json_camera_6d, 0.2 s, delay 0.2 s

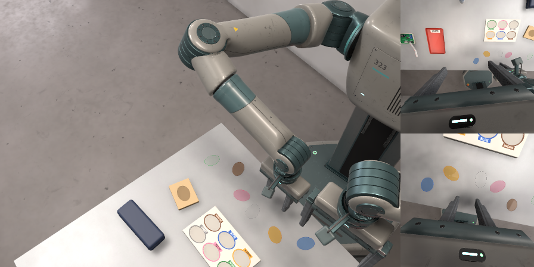R 223 191 1136, 4 54 84, -67 -61 43, 49. L 275 225 820, 5 54 84, -72 -56 40, 128. Camera 1100, -5 -55 -84
{"right": {"position": [0.223, 0.191, 1.136], "rotation": [-0.744, 0.578, -0.335, -0.666, -0.608, 0.431], "gripper": 0.049}, "left": {"position": [0.275, 0.225, 0.820], "rotation": [-0.690, 0.624, -0.367, -0.722, -0.561, 0.405], "gripper": 0.128}}

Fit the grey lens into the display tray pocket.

{"right": {"position": [0.164, 0.207, 1.129], "rotation": [-0.661, 0.646, -0.380, -0.748, -0.537, 0.389], "gripper": 0.049}, "left": {"position": [0.275, 0.225, 0.820], "rotation": [-0.690, 0.623, -0.368, -0.722, -0.561, 0.405], "gripper": 0.128}}
